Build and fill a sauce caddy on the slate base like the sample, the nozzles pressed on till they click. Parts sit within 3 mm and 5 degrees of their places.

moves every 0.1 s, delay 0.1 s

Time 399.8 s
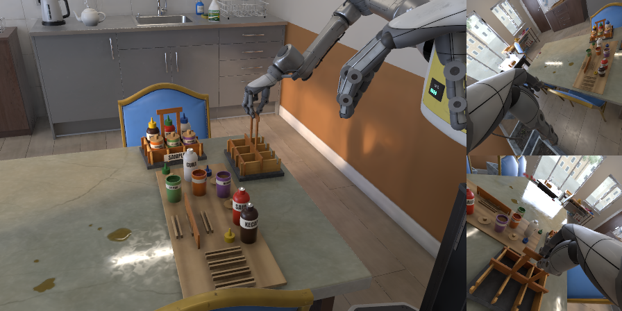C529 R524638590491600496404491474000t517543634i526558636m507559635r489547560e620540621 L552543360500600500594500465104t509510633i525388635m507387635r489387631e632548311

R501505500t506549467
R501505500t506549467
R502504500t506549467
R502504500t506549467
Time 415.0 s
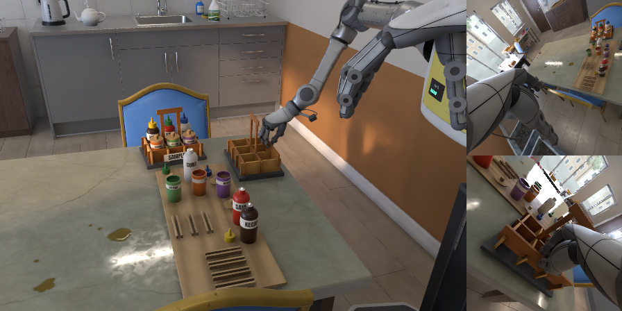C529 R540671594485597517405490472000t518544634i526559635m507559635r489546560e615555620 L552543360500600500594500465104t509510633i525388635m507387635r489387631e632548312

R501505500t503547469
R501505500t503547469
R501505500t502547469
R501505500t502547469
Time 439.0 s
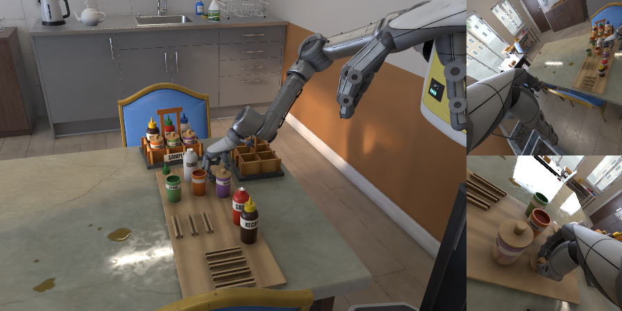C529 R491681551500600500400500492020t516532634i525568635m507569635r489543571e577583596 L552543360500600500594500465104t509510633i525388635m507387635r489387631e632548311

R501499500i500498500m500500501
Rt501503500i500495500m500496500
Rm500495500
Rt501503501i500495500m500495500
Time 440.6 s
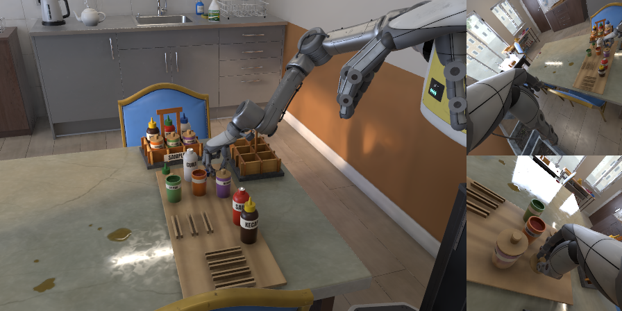C529 R489669549500600500400500493006t517539634i526562636m507559634r489544565e576575599 L552543360500600500594500465104t509510633i525388635m507387635r489387631e633548311

R489454486t501512496i497492497m499497499r500501497
R483464479500503499500t500511496i497490496m500498500r500501497
R479478473500504499500t500511496i498489496
R479493473500504500500t500511496m500498499r500501498
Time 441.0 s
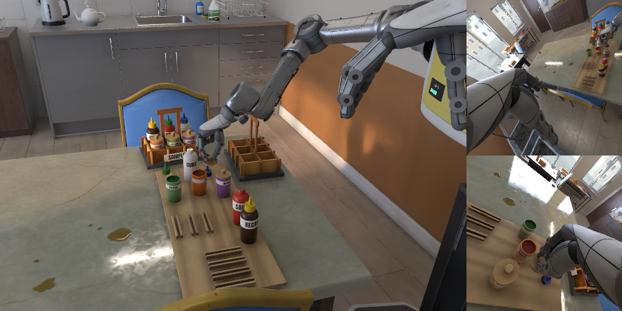C529 R483657542501600500400501497006t517538634i526562636m507559634r489545562e569568596 L552543360500600500594500465104t509510633i525388635m507387635r489387631e633548311

R482502478500503500500t500512496i498491497
R488508485500503500500t500512496r500502499
R494508492t500512497e490508486
R498506497t500511497i498490497
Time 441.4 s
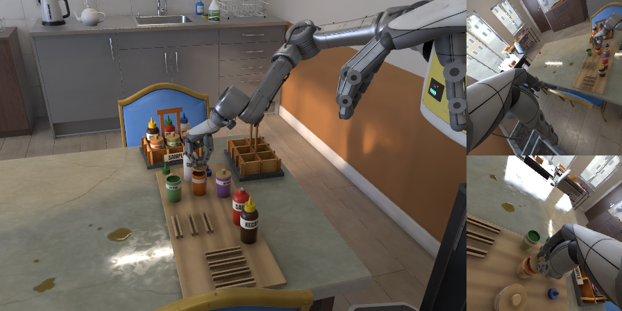C529 R476660535501600500400501501006t517539634i526562636m507559634r489547560e563572589 L552543360500600500594500465104t509510633i525388635m507387635r489387631e632548311

Rt500511497
Rt500511496
Rt500512496
Rt500512496
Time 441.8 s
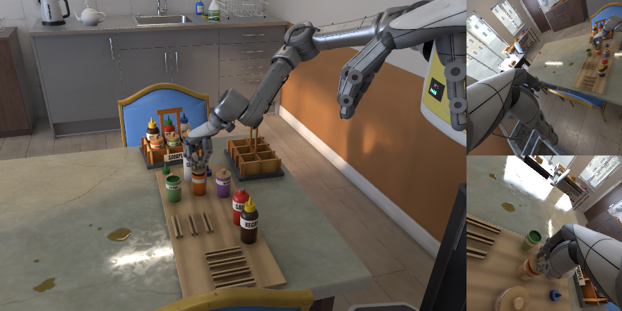C529 R476660535501600500400501501006t517538634i526561636m507559634r489547560e563572588 L552543360500600500594500465104t509510633i525388635m507387635r489387631e633548311

Rt500512496
R501499501t500512496i497490496m500499500
R501499502t500512496
Rt500511496
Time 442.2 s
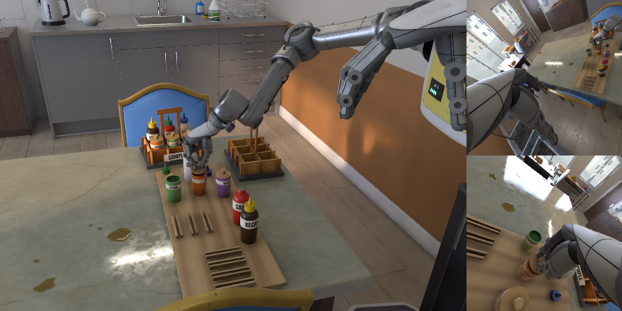C529 R476660535501600500400501501006t517538634i526561636m507559634r489547560e563572588 L552543360500600500594500465104t509510633i525388635m507387635r489387631e633548311

Rt500511496
Rt500511496
Rt500512497
R501499500499500501500t500512497
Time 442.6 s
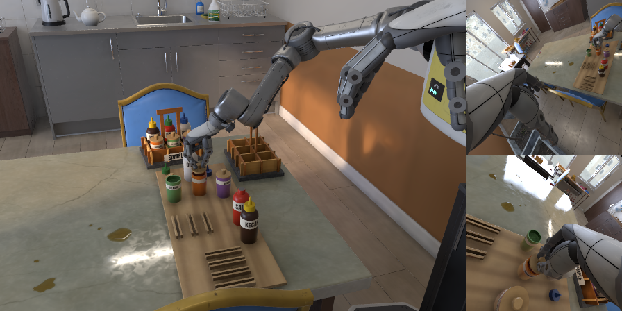C529 R476660535501600500400501501006t517538634i525561636m506559634r489547560e563572588 L552543360500600500594500465104t509510633i525388635m507387635r489387631e633548311

R502500501497500501500t500512496
R502501502496500501500t500512496
R502501503496500501500t500512496 L502499501
R501500502496500501500t499512496
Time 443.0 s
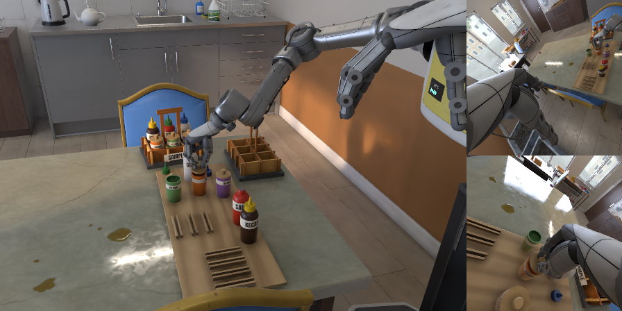C529 R476661535499600495400499501006t517538634i525561636m506559634r489547560e565573590 L552543360500600500594500465104t509510633i525388635m507387635r489387631e633548311

R501500501497500501500t499512496
R501502501498500501500t499512496
R501505501t499512496
R501507501499500500500t499512496
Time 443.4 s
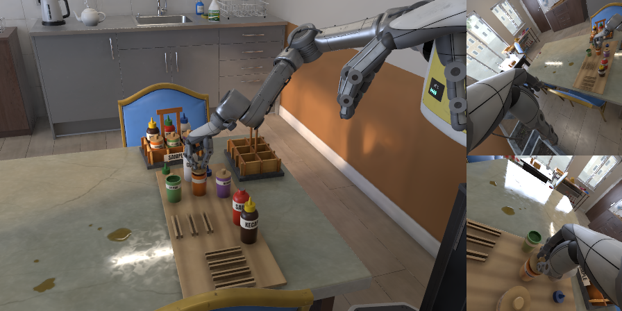C529 R476662535498600492400498501006t517538634i525561636m506559634r489547560e566575590 L552543360500600500594500465104t509510633i525388635m507387635r489387631e633548311

R501506500t499512496
R501504500t499511496
Rt499511496
Rt499512496
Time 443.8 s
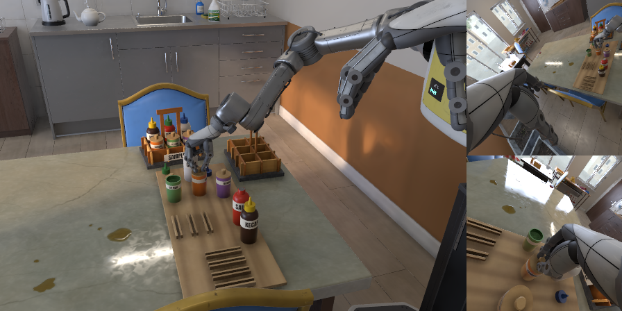C529 R476664535498600492400498501006t517538634i525561636m506559634r489547560e566576590 L552543360500600500594500465104t509510633i525388635m507387635r489387631e633548311

Rt499512497m500500501
Rt499512497
Rt499506498i499495498m501500500
R501499501t500500499i500499500m500500499
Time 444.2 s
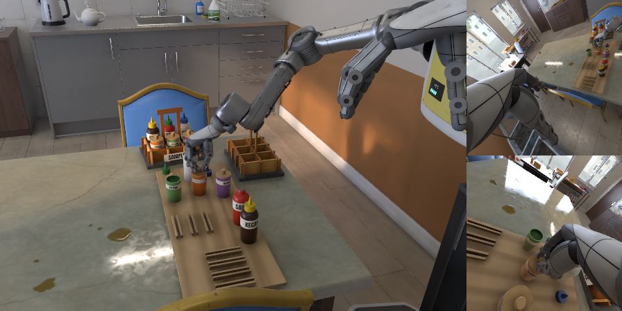C529 R476664535498600492400498501006t516538634i526562636m507559635r489547560e566576590 L552543360500600500594500465104t509510633i525388635m507387635r489387631e633548311

Rt500499500i500501500m500501500
R501497500t500499500
R501494500i500501500m500502500
R501489500t500499500i500501500
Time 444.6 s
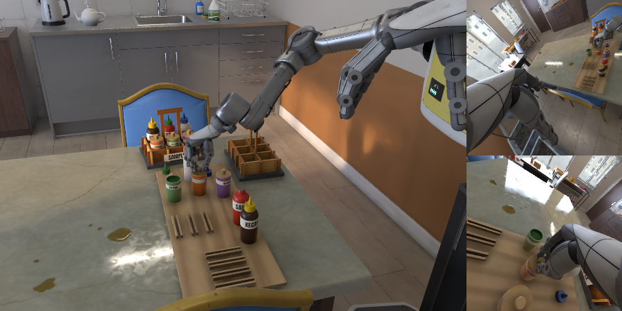C529 R476662535498600492400498501010t516536634i526563636m507561634r489547560e566576590 L552543360500600500594500465104t509510633i525388635m507387635r489387631e633548311

R499483502500501500500t499495500i499505500m500506500
R496479504501503500500t499492499i499510499m500510500r500498505
R491480507501506500500t499493500m500510501
R485487511501510500500t499496500i501505500r500499506e489492492
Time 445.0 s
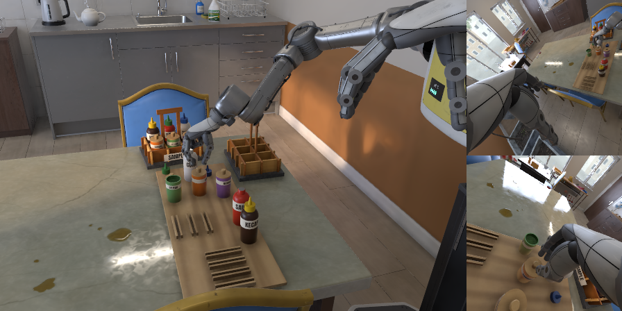C529 R474655537498600493400498507027t515528634i525572635m507571635r489545565e566571591 L552543360500600500594500465104t509510633i525388635m507387635r489387631e633548311

R479493515502514499500t500499500r500499506
R475497518503517499500r500499505
R473499520503519499500t500501500r500499504
R471501521503520499500
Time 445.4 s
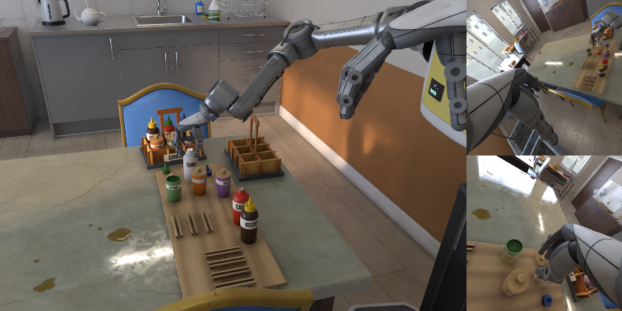C529 R463654545498600496405500532028t515528634i526573636m507572635r489544571e560571585 L552543360500600500594500465104t509510633i525388635m507387635r489387631e633548311

R471505521503520499500
R471512520503519499500
R476522517503517499500
R483533513502512500500
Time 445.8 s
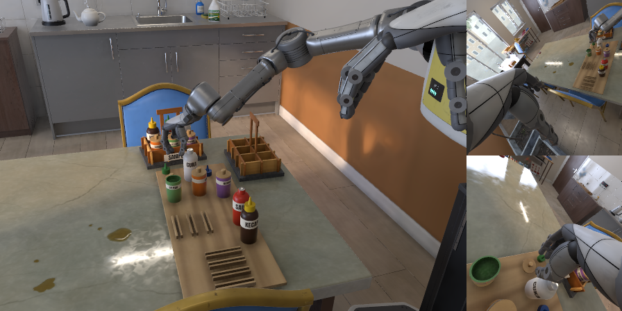C529 R453659553500600499415501553028t515529634i526573636m507572635r489544571e553577572 L552543360500600500594500465104t509510633i525388635m507387635r489387631e633548311

R491538508502507500500e492528461
R497535504501503501500e496523469
R501527501
R503520501
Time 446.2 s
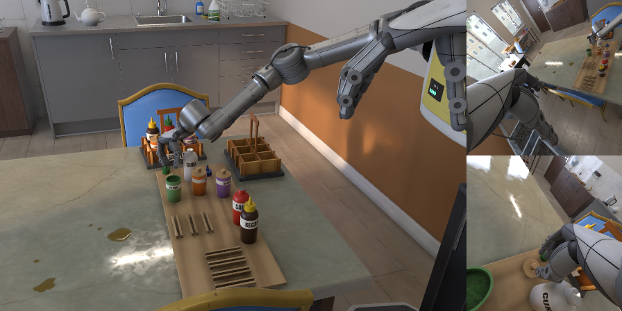C529 R450674555500600500419500558028t515529634i526573636m507572635r489544571e551586561 L552543359500600500594500465104t509510633i525388635m507387635r489387631e633548311

R502511501
R501504501
hold
hold
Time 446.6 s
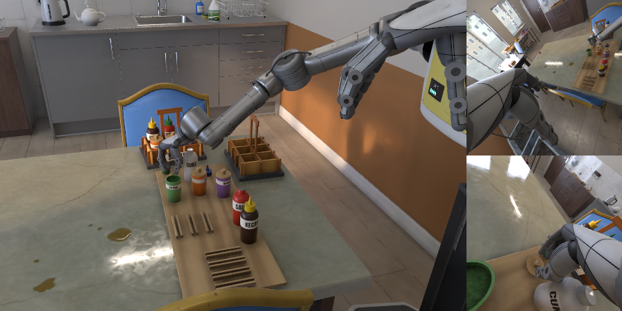C529 R450677555500600500418500558028t515529634i526573636m507572635r489544571e551588559 L552543359500600500594500465104t509510633i525388635m507387635r489387631e633548311

hold
hold
hold
R502500501
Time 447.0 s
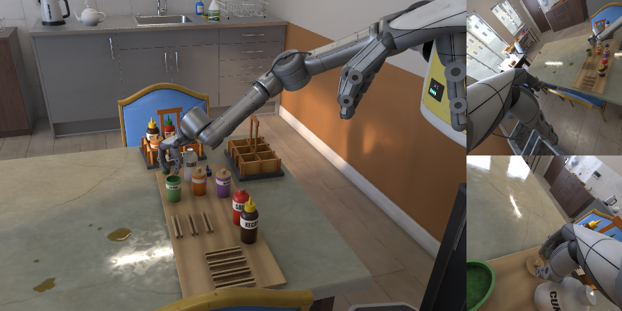C529 R450677555500600500418500558028t515529634i526573636m507572635r489544571e551588559 L552543360500600500594500465104t509510633i525388635m507387635r489387631e633548311

hold
hold
hold
R502504500t500503500i500496499m500497500
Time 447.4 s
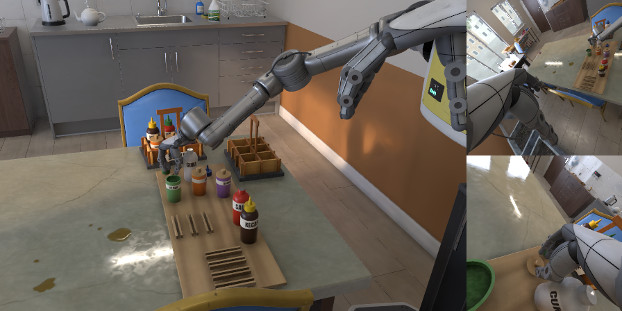C529 R450677555500600500418500558027t515529634i526573636m507572635r489544571e551588559 L552543360500600500594500465104t509510633i525388635m507387635r489387631e633548311

R502510500t500506499i499495499m500497499
R502511500t502522493i498488496m500489496r500500498
R501508501t500501500i500499500m500499500r500499500
Rt500508498i500496499m500496499r500500499
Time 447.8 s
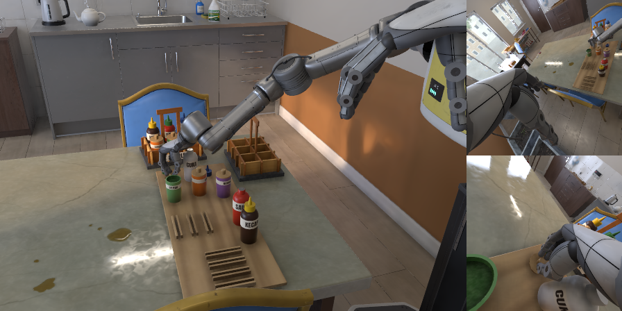C529 R450681555500600500418500558012t517538632i525566634m507566634r489543570e551591555 L552543359500600500594500465104t509510633i525388635m507387635r489387631e633548311

Rt500512496i499494498m500495498r500500497
R502499501t499494502i500503501m500503501r500500501
Rt498490503i500505502
Rt498488503i501505502m500505502
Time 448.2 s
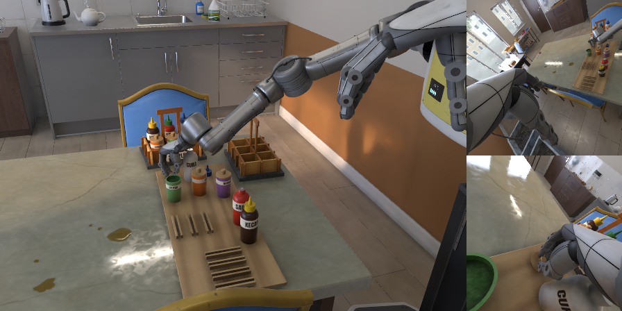C529 R450681555500600500418500558016t516535634i525568635m507568635r489543571e551592555 L552543360500600500594500465104t509510633i525388635m507387635r489387631e633548311

Rt500499501i501500501m500500501
Rt501506500i500495500m500496500
Rt501508500i500493500m500495500
Rt501507500i500493500m500495500
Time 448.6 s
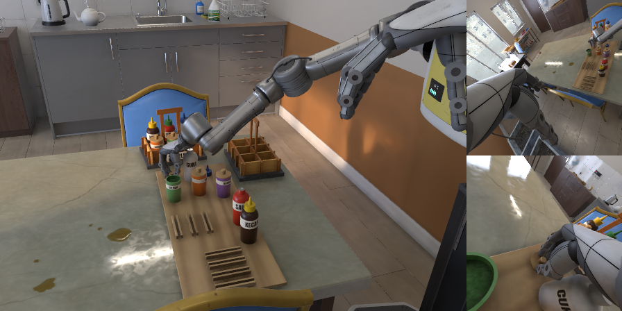C529 R450681555500600500418500558013t516536635i526565636m507566635r489543571e551592555 L552543359500600500594500465104t509510633i525388635m507387635r489387631e633548311

Rt501506500i500493500m500495500
Rt501504500i500493500m500495500
Rt501505498i499497499m500498499
Rt501510496i498496497m500497497r500501498
